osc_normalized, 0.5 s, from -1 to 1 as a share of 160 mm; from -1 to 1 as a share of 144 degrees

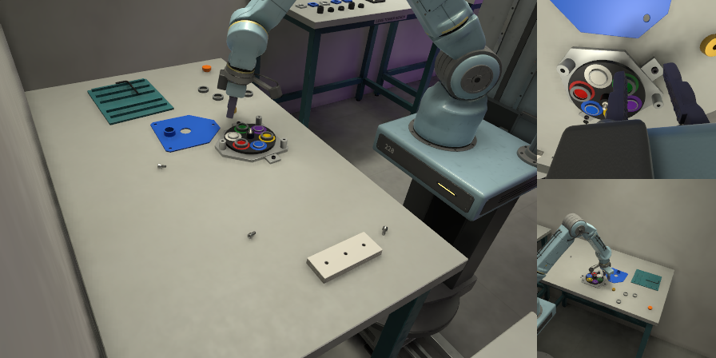R 530 -262 60, 17 -10 -98, -50 -87 0, 38. Base. Camera 924 502 543, -44 -65 -62, -85 52 6

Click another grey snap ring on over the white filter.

[-0.188, -0.728, -0.046, -0.010, -0.021, 0.000, -0.04, 0.000, 0.000, 0.000]
